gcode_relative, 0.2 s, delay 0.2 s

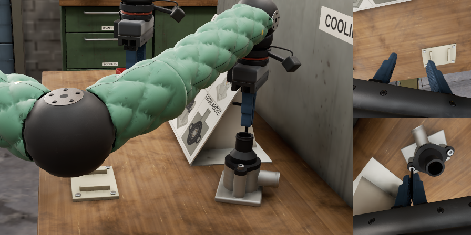R 804 -354 139, 0 0 -100, -60 -80 0, 6. L 599 -220 203, 0 0 -100, -45 -89 0, 56. Base. Camera 367 -1386 543, 25 90 -34, 97 -26 4

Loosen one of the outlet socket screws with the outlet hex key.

T1 G91 G1 X1.0 Y0.4 Z0.8 A0.1 B0.5 C10.5 S0.0
